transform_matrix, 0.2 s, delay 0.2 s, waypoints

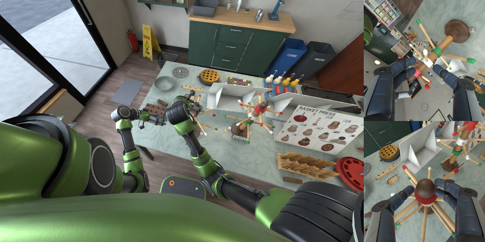R 528 25 350, 56 -50 -66, -66 -75 0, 41, tips 0 -30 145, 12 29 147, -12 28 146. L 443 199 259, 11 -93 -35, 70 32 -63, 34, tips 0 26 145, 12 -25 147, -12 -25 147. Base. Camera 99 16 898, 49 10 -87, 20 -98 0
right matrix: 0.496 -0.661 0.563 0.528 -0.433 -0.750 -0.500 0.025 0.753 0.005 -0.658 0.350; gripper: 0.041; thumb: 0.000 -0.030 0.145; index: 0.012 0.029 0.147; middle: -0.012 0.028 0.146
left matrix: -0.701 0.705 0.108 0.443 0.177 0.318 -0.931 0.199 -0.691 -0.634 -0.347 0.259; gripper: 0.034; thumb: 0.000 0.026 0.145; index: 0.012 -0.025 0.147; middle: -0.012 -0.025 0.147
base: 0.000 0.000 0.000

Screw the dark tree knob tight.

right matrix: 0.653 0.111 0.749 0.526 0.072 -0.994 0.085 0.020 0.754 -0.001 -0.657 0.350; index: 0.012 0.028 0.147; middle: -0.012 0.027 0.146
left matrix: -0.696 0.710 0.103 0.444 0.175 0.308 -0.935 0.199 -0.696 -0.633 -0.339 0.259
